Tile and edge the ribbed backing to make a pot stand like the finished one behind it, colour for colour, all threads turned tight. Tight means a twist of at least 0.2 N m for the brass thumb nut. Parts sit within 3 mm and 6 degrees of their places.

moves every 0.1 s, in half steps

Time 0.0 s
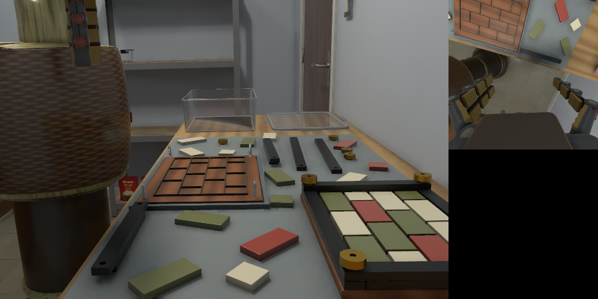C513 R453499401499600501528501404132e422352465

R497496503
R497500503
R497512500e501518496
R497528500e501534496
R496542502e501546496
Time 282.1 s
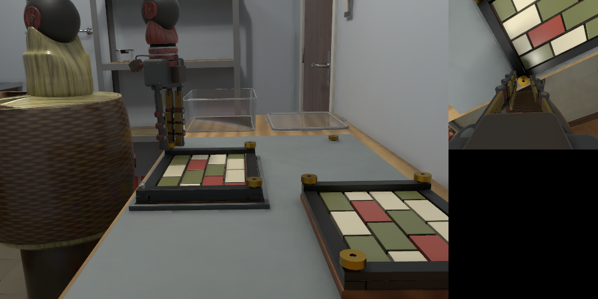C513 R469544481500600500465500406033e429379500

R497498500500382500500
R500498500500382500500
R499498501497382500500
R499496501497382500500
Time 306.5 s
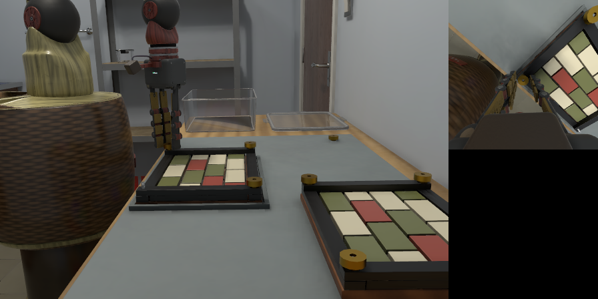C513 R469544481500600500578500438033e429380500

R497498500500382500500
R497496500500382500500
R497498500499382499500
R497496500499382499500
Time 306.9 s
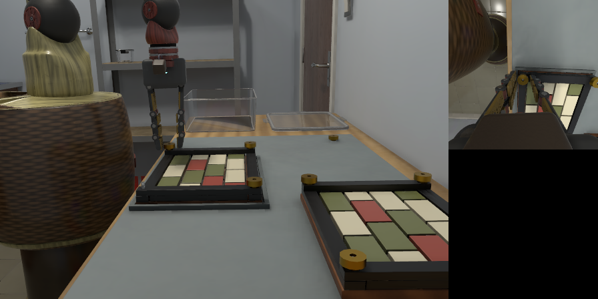C513 R469544481500600500599500516033e429380500

R497498500500382500500
R499496501499388501500
R499498501500428500500
R499498501500470500500
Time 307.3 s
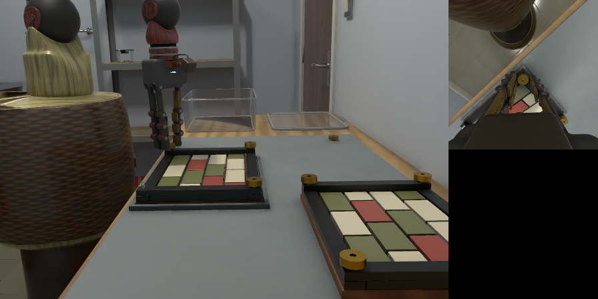C513 R469544481500600500564500577033e429380500

R497498500
R497496500499500499480
hold
hold
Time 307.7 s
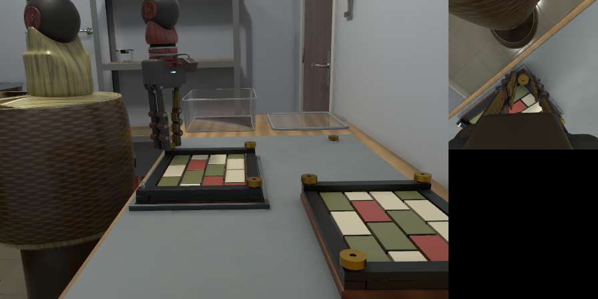C513 R469544481500600500562500579033e429380500

hold
hold
hold
hold
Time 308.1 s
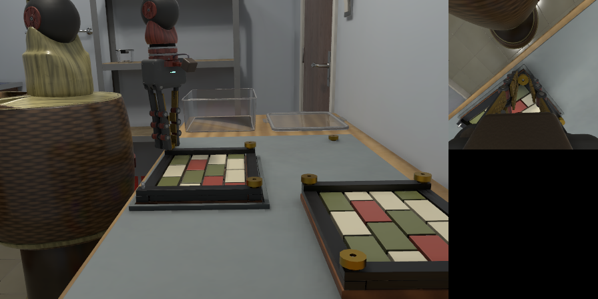C513 R469544481500600500562500579024e429380500

hold
R500498500500508500500
R500498500500546500500
R500498500501590499500
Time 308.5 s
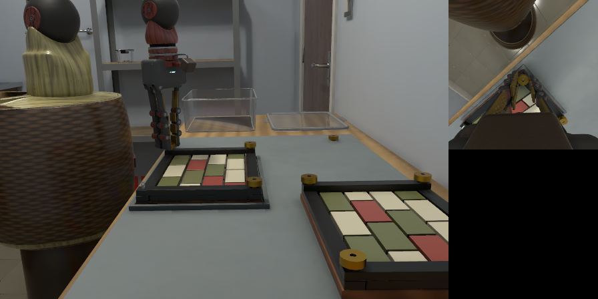C513 R469544481500600500571500571024e429380500

R500498500501614499500
R499498499501618499500
R499498499501618499500
R499498499501618499500
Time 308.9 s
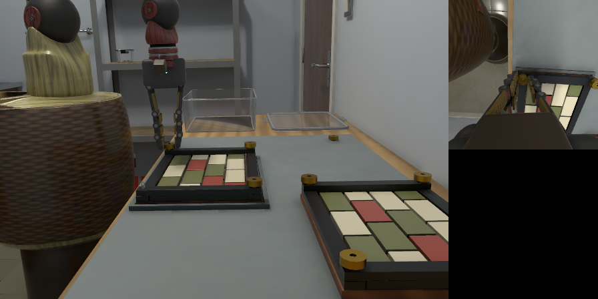C513 R469544481500600500600500508024e429380500

R499498499501620499500
R499498501501620499500
R499498501500618500500
R499498501500618500500
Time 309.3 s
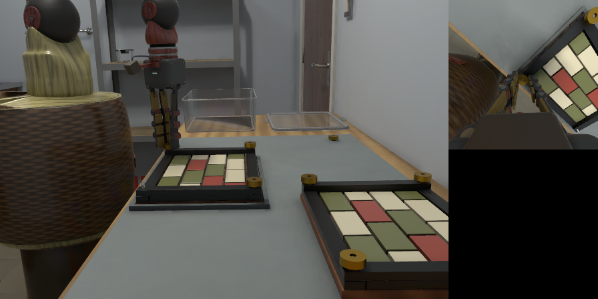C513 R469544481500600500565500424024e430380500

R499496501501618499500
R499496501501618499500
R499496501501618499500
R499496501501618499500
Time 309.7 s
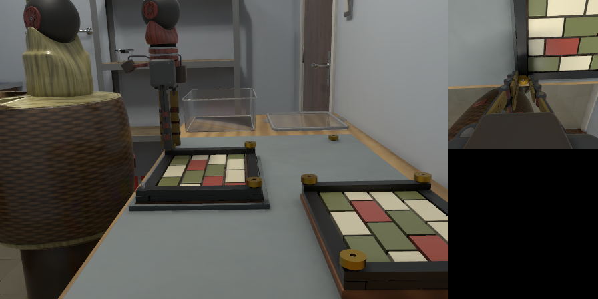C513 R469544481500600500487500401024e430380500

R499496501501618499500
R499496501501620499500
R499496501501620499500
R499496501501618499500
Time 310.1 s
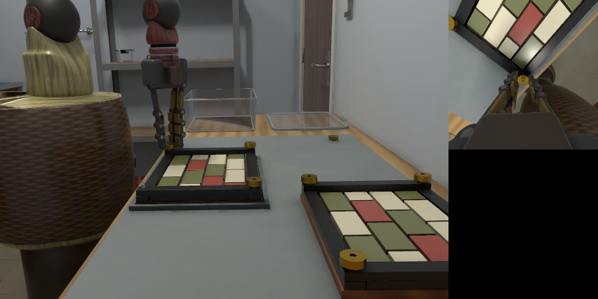C513 R469544481499600500424499435024e430380500

R499496501500618497500
R499496501500618497500
R500496500500618497500
R500496500500618497500
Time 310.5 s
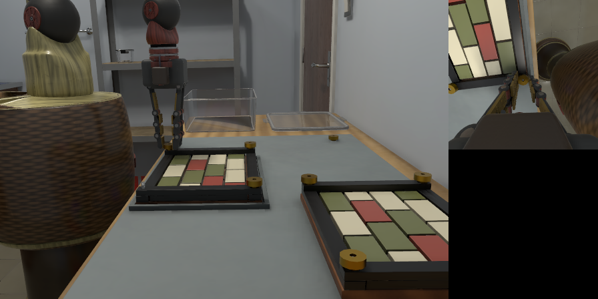C513 R469544481499600500403499523024e430380500

R500496500500620497500
R500496500500620497500
R500496500500618497500
R500496500500618497500
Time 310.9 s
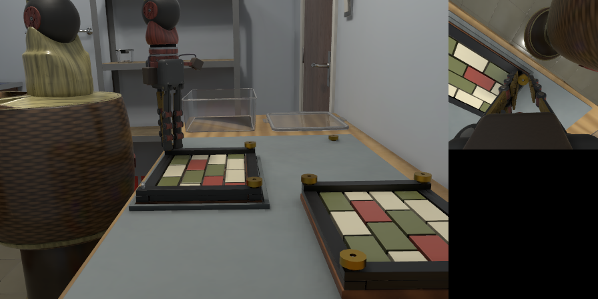C513 R469544481499600500443499582024e430380500

R500496500500620497500
R500496500500614497510
R500496500500574500508
R499496499500530500500
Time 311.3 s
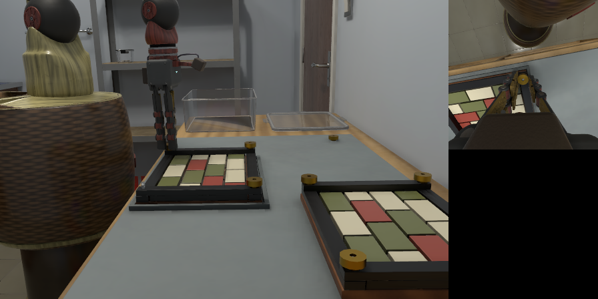C513 R469544481500600500520500598024e429380500

hold
hold
R496498502
hold
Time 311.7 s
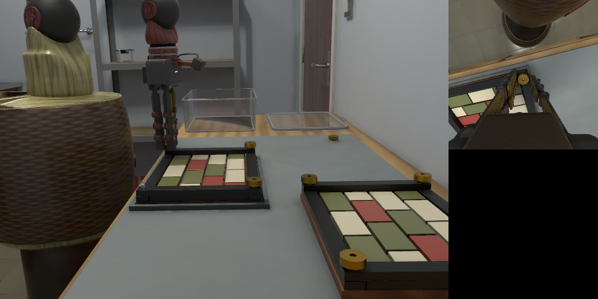C513 R469544481500600500523500597033e429380500

hold
hold
R497498500500458500500
R497496500500416500500
R499496501499392501500
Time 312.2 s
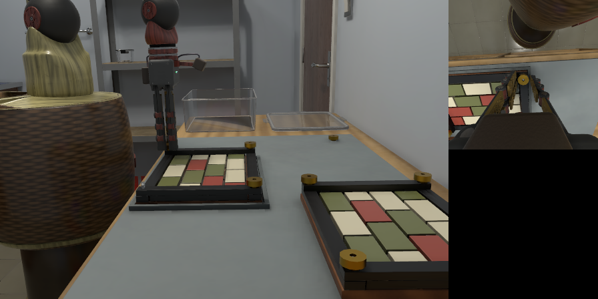C513 R469544481500600500505500600033e429380500

R499496501497398500500
R499498501500434500500
R497498500500472500500
hold
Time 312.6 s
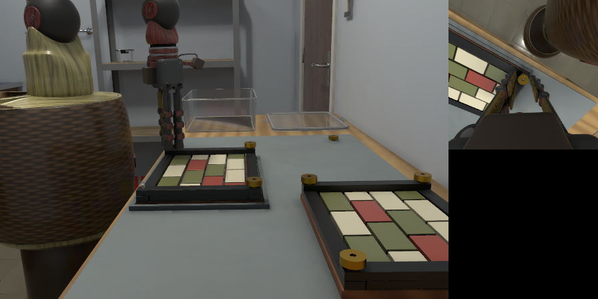C513 R469544481500600500449500586033e429380500

R497498500500500500480
hold
hold
hold
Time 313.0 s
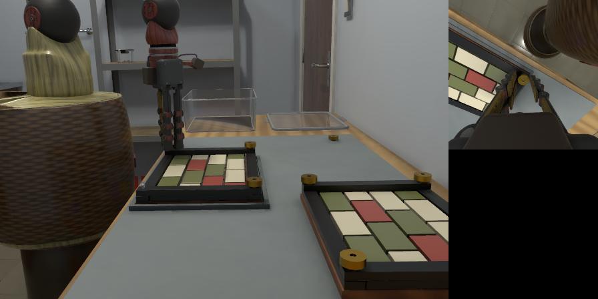C513 R469544481500600500448500586032e430380500

hold
hold
hold
hold
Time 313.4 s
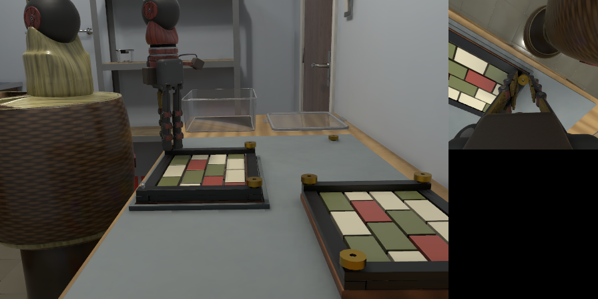C513 R469544481500600500449500586024e430380500

hold
hold
R500496500500508500500
R500496500501544499500
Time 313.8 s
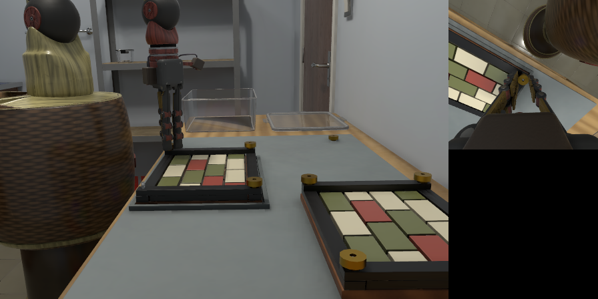C513 R469544481499600500450500587024e430380500

R499496499500584497500
R497496500500608497500
R497496500500608500510
R497496500500572500509
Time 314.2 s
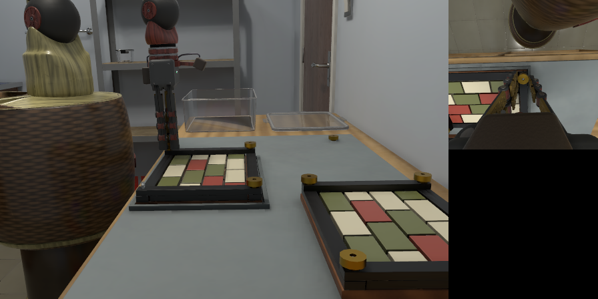C513 R470544481501600500502500600025e429380500

R496496502500532500500
hold
R499496499
hold
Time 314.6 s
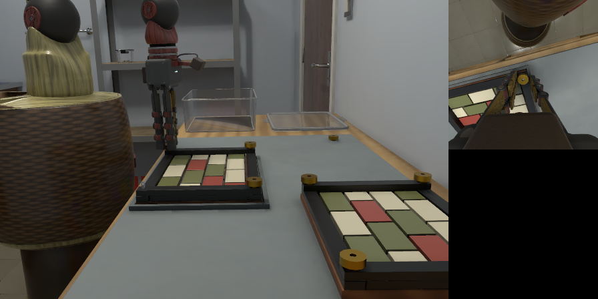C513 R469544481500600500524500597031e429379500

hold
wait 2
R499480501500500500509
R504462504500496500500
R532454516500484500500
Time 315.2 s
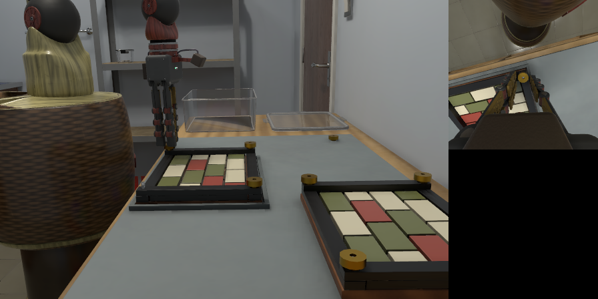C513 R470540481500600500524500597033e426378501

R560460529500472500500
R585472538500464500500
R593482541500462500500
R593488541500462500500
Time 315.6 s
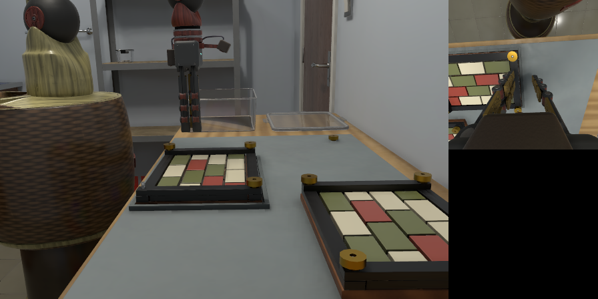C513 R485534488500600499501501600042e431377505

R593490541501462499500
R590492541501462499500
R592492540501462499500
R593494541501462499500
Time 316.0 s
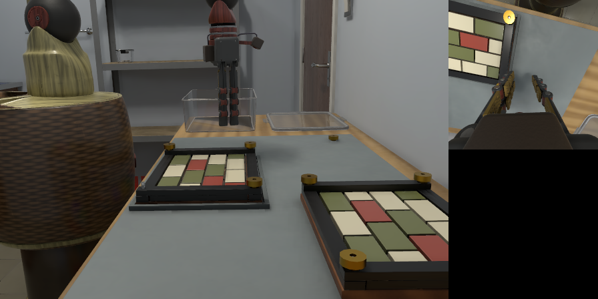C513 R502533495500600499478501598042e442380507

R593496541501462499500
R592498542501462499500
R592498542501462499500
R592500540501462499500
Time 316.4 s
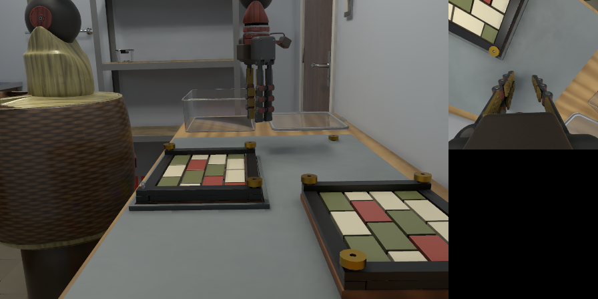C513 R524533504499600499450500586042e454386510

R592500540501462499500
R590502541501462499500
R593502541500462497500
R590506541500462497500
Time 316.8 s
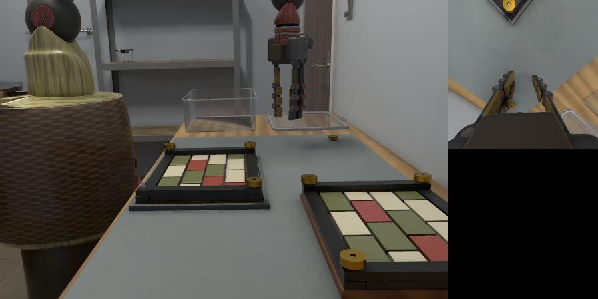C513 R543534513499600500428500569042e466393514

R592508540501462499500
R590510541501462499500
R590514538500462497500
R585520538500464497500
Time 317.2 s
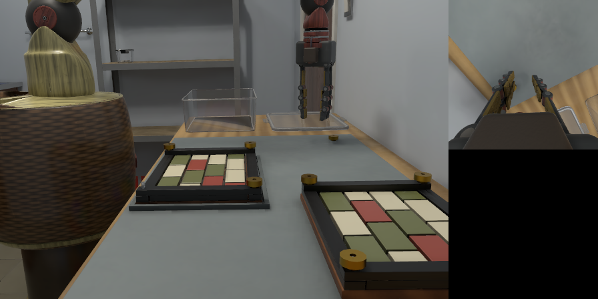C513 R560537520499600500414499550042e478404518

R577524534501466499500
R554530524501474499500
R529530513500482497500
R509522505
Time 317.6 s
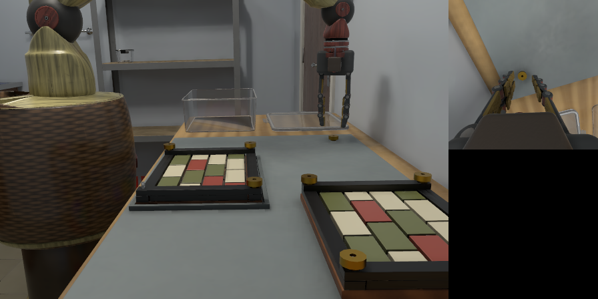C513 R575544526499600500404499530042e488415521

R501508501
R497502500501500499500
R497502500
hold
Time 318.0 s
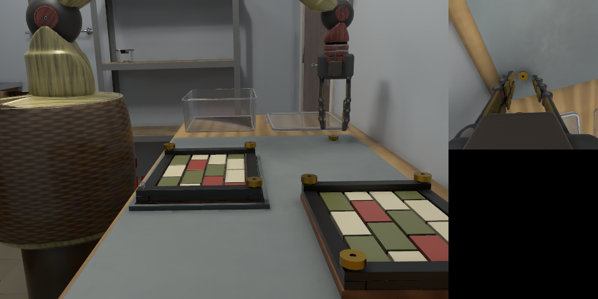C513 R575546527500600500404500528042e488416521

hold
hold
hold
hold
R497500500500484500500
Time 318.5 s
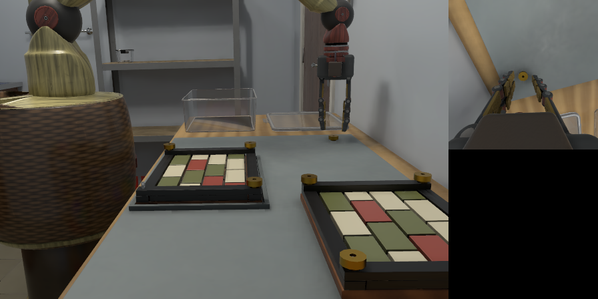C513 R575546527500600500404500528042e488416521

R499502499500468500500
R500506500500462500500
R500508500499468499500
R499516501499480499500
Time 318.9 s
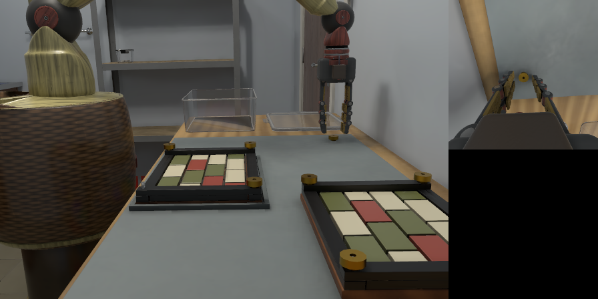C513 R575548527500600500400500504042e489417521

R496522502
R496522502
R497512500
R499502499
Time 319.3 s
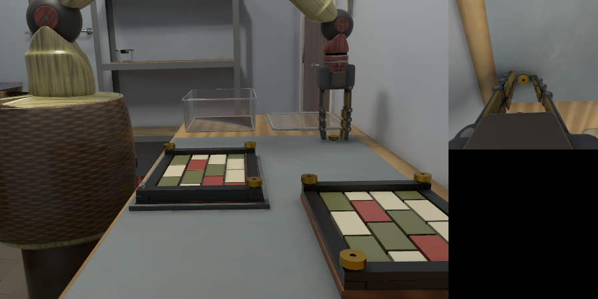C513 R575552527500600500400500503042e490419521

hold
R497498500500500500471
hold
hold
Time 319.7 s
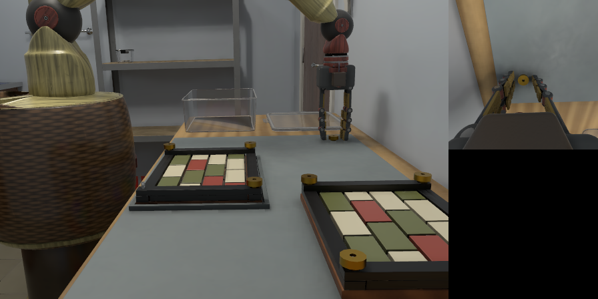C513 R575552527500600500400500503042e490420521

hold
hold
hold
hold
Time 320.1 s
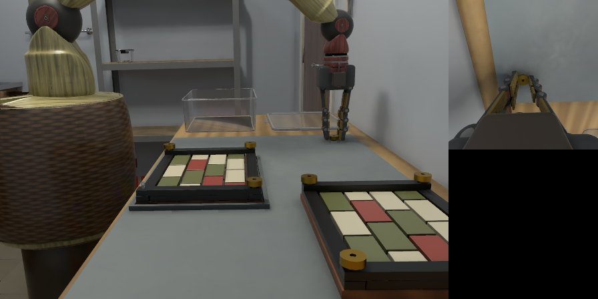C513 R575552527500600500400500503025e490420521

hold
hold
hold
hold
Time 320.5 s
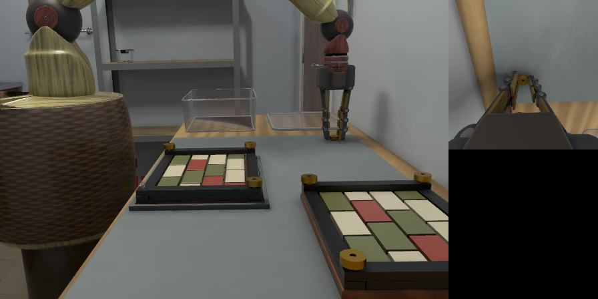C513 R575552527500600500400500503024e490420521

hold
R493476496
R484458488500498500500
R468442467501496499500
